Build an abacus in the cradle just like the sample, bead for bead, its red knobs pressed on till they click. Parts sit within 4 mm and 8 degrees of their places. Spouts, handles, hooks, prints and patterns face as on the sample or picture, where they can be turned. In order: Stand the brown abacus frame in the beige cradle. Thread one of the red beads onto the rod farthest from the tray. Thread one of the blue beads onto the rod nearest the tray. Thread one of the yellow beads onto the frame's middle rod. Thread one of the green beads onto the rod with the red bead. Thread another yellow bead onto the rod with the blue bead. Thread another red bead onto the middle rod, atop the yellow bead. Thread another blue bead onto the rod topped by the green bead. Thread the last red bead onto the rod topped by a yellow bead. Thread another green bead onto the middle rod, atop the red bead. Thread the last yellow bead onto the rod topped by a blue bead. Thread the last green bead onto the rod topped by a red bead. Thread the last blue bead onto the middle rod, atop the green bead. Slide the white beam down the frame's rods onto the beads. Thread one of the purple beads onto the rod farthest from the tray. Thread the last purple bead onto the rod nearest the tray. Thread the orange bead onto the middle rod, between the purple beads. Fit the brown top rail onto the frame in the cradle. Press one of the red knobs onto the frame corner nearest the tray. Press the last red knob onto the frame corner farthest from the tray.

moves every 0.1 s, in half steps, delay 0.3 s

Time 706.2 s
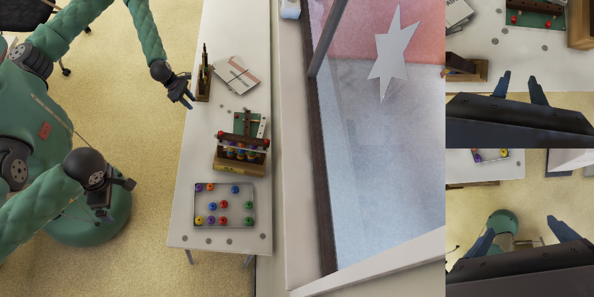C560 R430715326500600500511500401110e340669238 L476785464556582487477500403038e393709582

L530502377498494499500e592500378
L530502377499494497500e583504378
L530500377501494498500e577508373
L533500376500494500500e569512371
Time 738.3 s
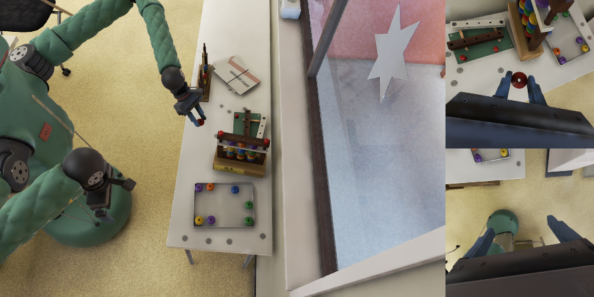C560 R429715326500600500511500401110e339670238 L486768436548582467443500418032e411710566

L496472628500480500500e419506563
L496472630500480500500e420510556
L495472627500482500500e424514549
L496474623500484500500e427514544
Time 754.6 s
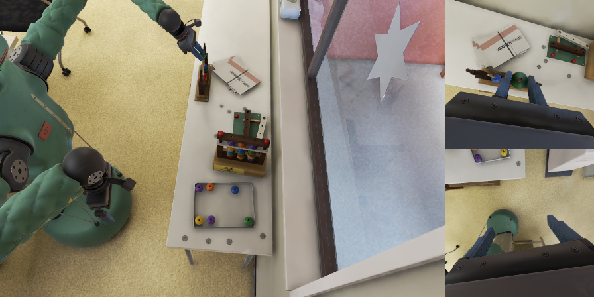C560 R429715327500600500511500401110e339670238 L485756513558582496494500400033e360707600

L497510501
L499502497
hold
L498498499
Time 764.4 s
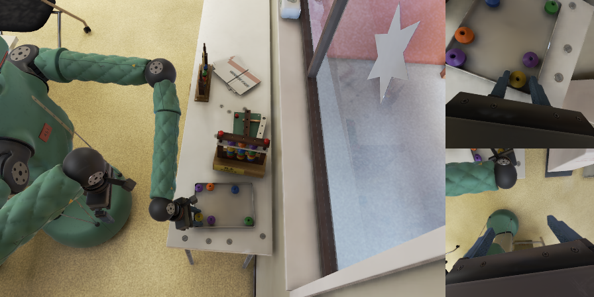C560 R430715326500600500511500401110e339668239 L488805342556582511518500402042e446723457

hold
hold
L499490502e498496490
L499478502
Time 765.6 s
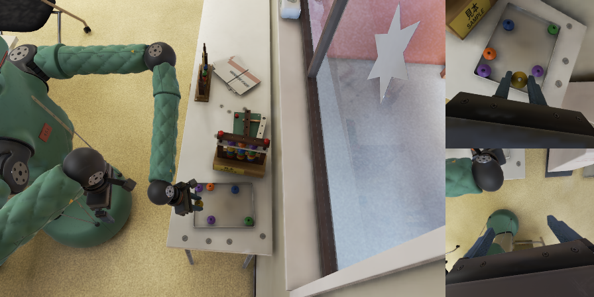C560 R430715326500600500511500401110e339668239 L488790355557582510518499402033e446714468

L496462619e480480606
L498462620e474480610
L498460620e469482607
L497460622e462484611
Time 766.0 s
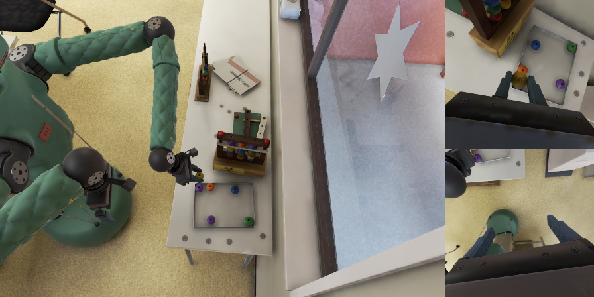C560 R430715326500600500511500401110e339669239 L488782381557582510518499402033e444706494

L497460622e458488606
L496460623e452490606
L498462624e445492605
L497464622e440492602
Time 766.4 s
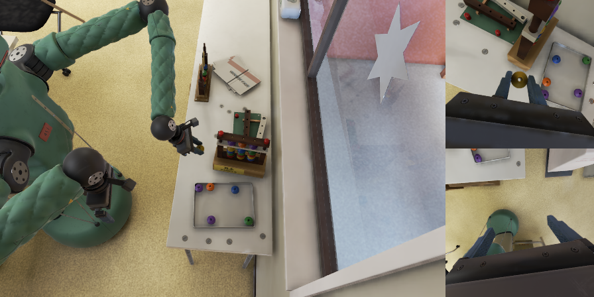C560 R430715326500600500511500401110e339669239 L487774407557582510518499402033e436701520

L496466621e437500598
L496466623e432504596
L499468623e430508590
L498470624e425510588
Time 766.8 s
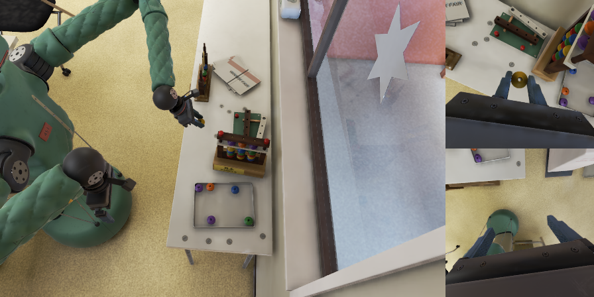C560 R429715326500600500511500401110e339669239 L487767431556582510518499402033e423697545

L497472626e420510583
L496476623e421518577
L496476625e419522573
L497478626e419526567
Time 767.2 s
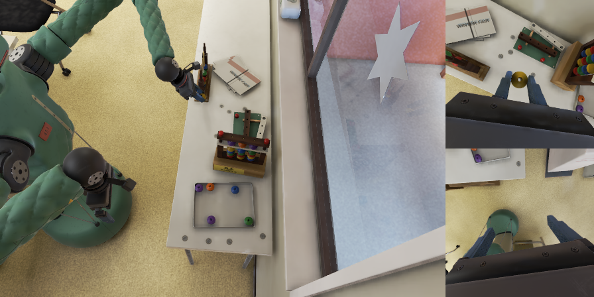C560 R430715326500600500511500401110e339670238 L487759462556582510518499402033e405698568

L496484623e420526561
L497488626e418528557
L496490628e419530551
L497492622e427534544
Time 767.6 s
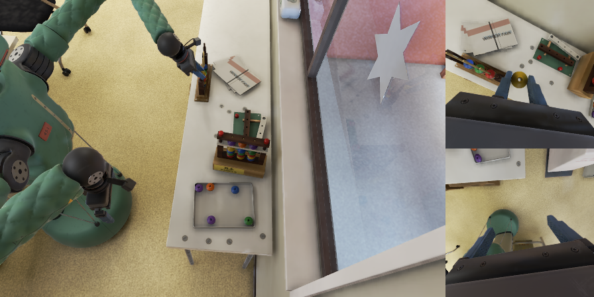C560 R429715326500600500511500401110e339670238 L487755489556582510518500402033e386702585

L497498613e436530535
L497508595e449526526
L497516572e464524518
L498526548e479520512
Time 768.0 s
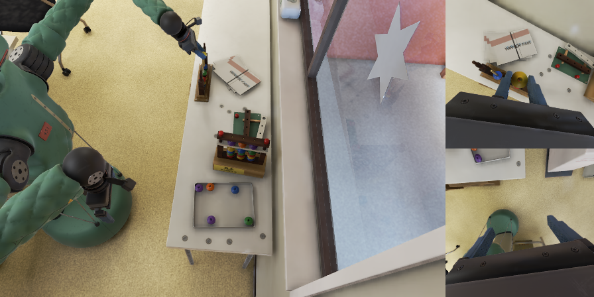C560 R429715326500600500511500401110e339670238 L486754517556582510518499402033e366709598

L497528528
L497520510
L497512501
hold
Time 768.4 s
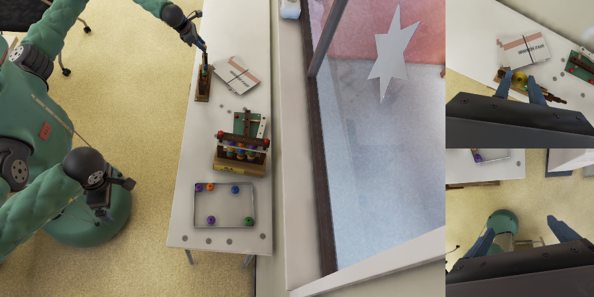C560 R429715327500600500511500401110e339670238 L486759531556582510518499402033e356714603

hold
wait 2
L498498499
L499498497
hold
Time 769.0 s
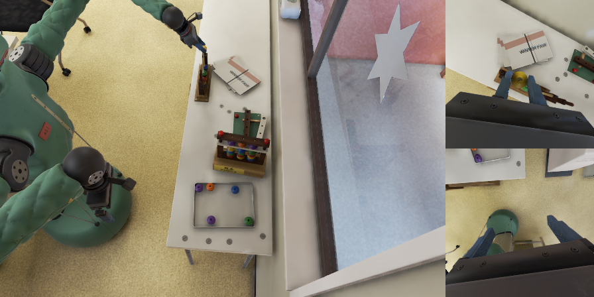C560 R430715327500600500511500401110e339670238 L486761532556582510518500402033e355716603

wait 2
L496504498
L496510498
L498514499
L500520500
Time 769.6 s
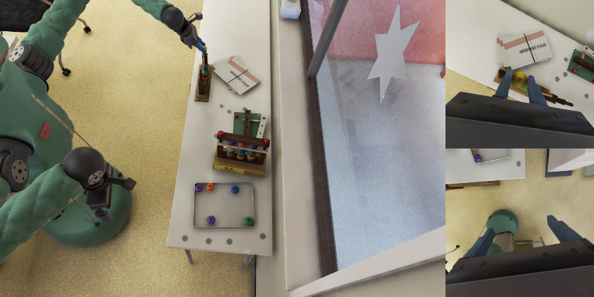C560 R430715327500600500511500401110e339670238 L486761532556582510518500402033e355716603

L500536500
L498550499
L497558501e510510498
L497562501
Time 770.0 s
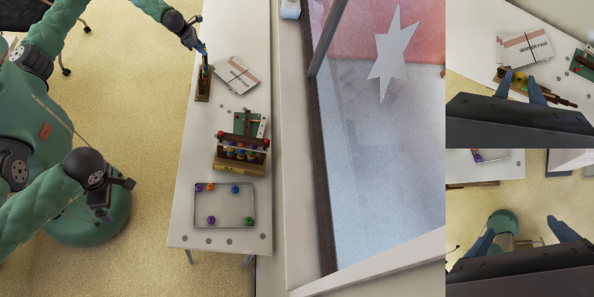C560 R429715327500600500511500401110e339670238 L486765531556582510518500402033e356717603

L498552499
L498542499
L497526501
L497514501
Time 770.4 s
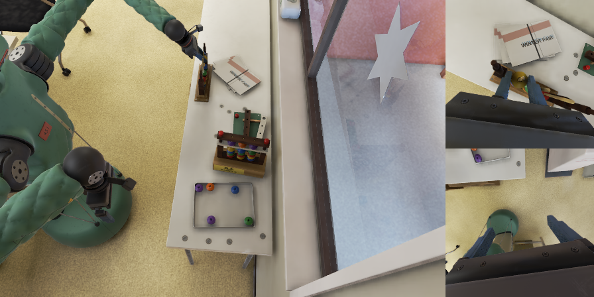C560 R430715327500600500511500401110e339670238 L486778531556582510518500402033e356720603

L498506499
hold
hold
hold
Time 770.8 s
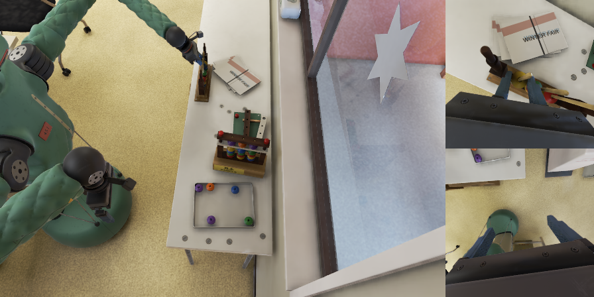C560 R430715327500600500511500401110e339670238 L486786532556582510518500402033e357723604

L498496499500500500510
L498496499500500500505
hold
hold
L497492501
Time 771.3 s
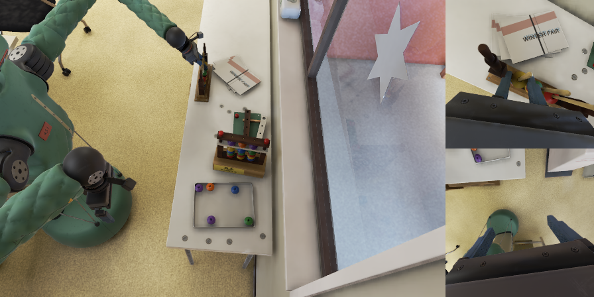C560 R430715327500600500511500401110e339670238 L486786531556582510518500402039e357723603

L496482500
L484474496
L463472493
L446476482e479496505
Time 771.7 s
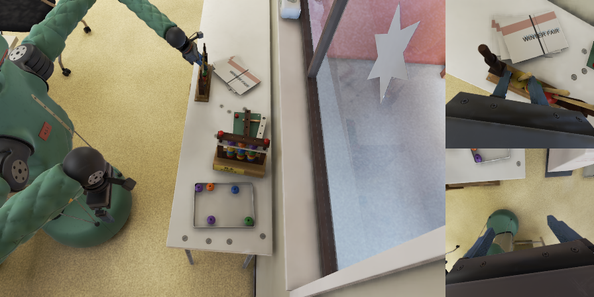C560 R430715327500600500511500401110e339670238 L486786531556582510518500402038e357723603

L440480468e485496504
L445486441e505490498
L452496409
L462500389
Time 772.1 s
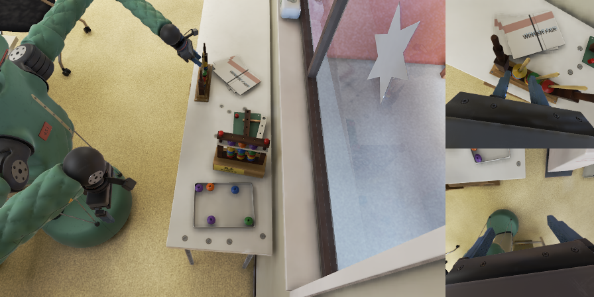C560 R429715327500600500511500401110e339670238 L479781529556582510518500402038e352722605

L470504377500502500500e590480462
L478506375e605476452
L482506375500502500500e611474444
L487506373500504500500e617476431
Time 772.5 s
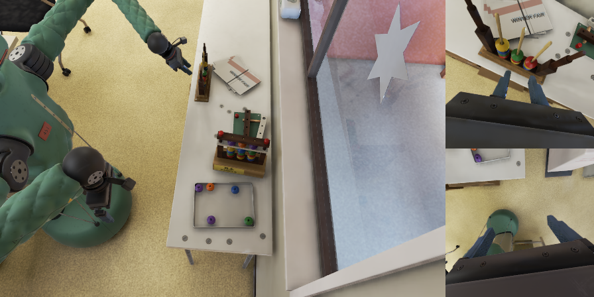C560 R429715327500600500511500401110e339669238 L469779511557582510518500402038e359720603

L495506372500504500500e622484422
L502506371500504500500e622486413
L508506377e615486403
L512506374500504500500e612494397
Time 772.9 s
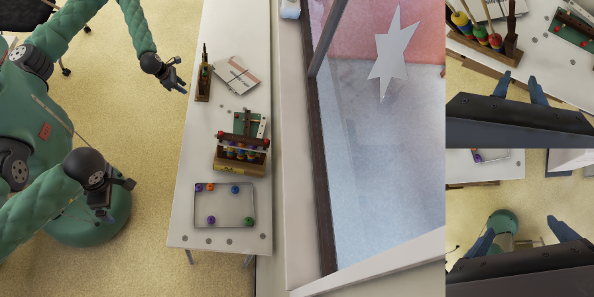C560 R430715326500600500511500401110e340670238 L465781484557582510517500401038e382714591

L517504377e603498397
L522506379498504499500e594500393
L529506380e587504389
L534506383e579508387
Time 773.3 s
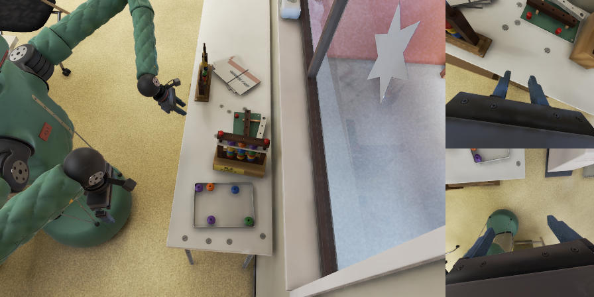C560 R430715326500600500511500401110e339670238 L467783455557582509514501401038e407711570

L538506378500504500500e572510386
L542506380e564514385
L545504388498504499500e554518388
L551504389e547516387
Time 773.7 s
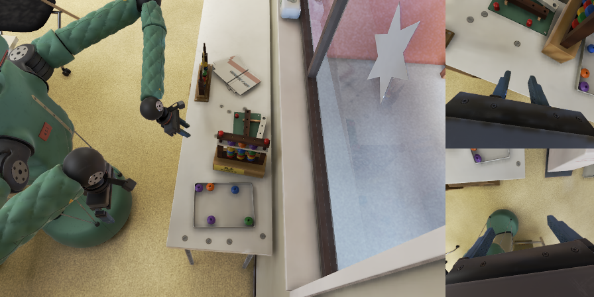C560 R430715326500600500511500401110e339669238 L473785428557582508513500401038e427710545

L556504387498504499500e543520387
L561504392e537524386
L566506394498504499500e530524390
L571504399499504497500e524524394
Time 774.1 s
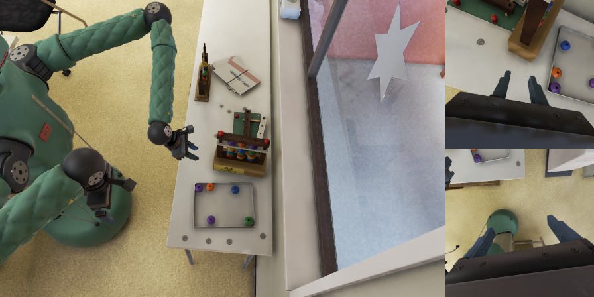C560 R430715326500600500511500401110e339669239 L484787401557582506510500401038e439712520

L574504405499504497500e520528394
L581504406e515530389
L584504412500504500500e511534389
L589502417e505536391
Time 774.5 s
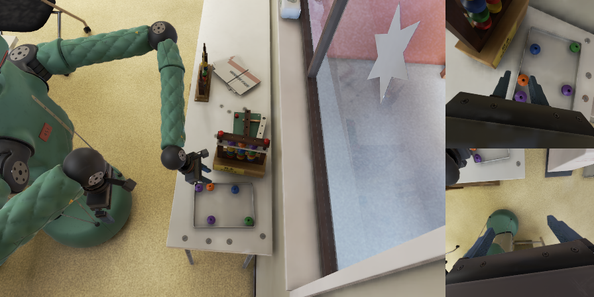C560 R430715326500600500511500401110e339669239 L498789377557582505508500400038e445716496

L592502423499502497500e501540391
L585504433499502497500e496542397
L578508443e491540397
L561514459e489540419
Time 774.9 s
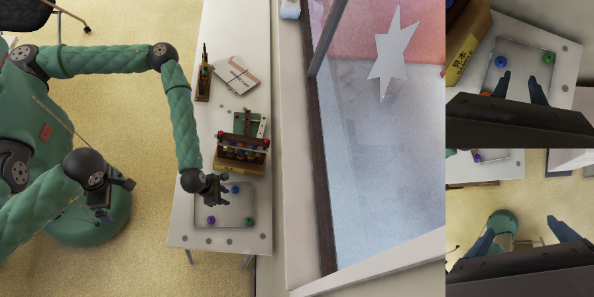C560 R430715326500600500511500401110e339669239 L517791356556583504506501400038e448721473

L545518473e489538436
L527518487
L510520498
L504508504
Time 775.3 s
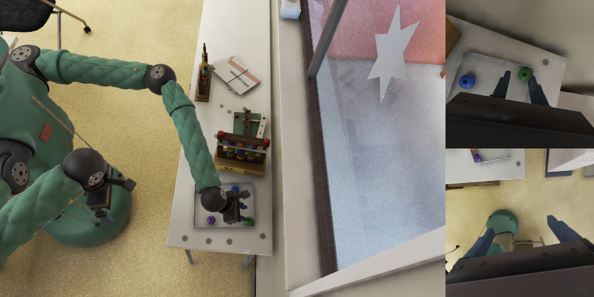C560 R430715326500600500511500401110e339668239 L534794342556582503505501400038e446728453

hold
hold
hold
hold
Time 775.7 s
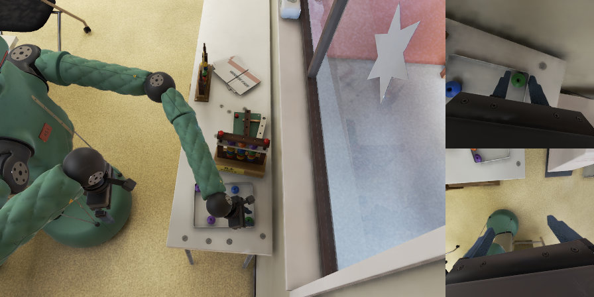C560 R430715326500600500511500401110e339668239 L537798340557582503505500400038e446732449

hold
L498496504
L497496505
L497496505
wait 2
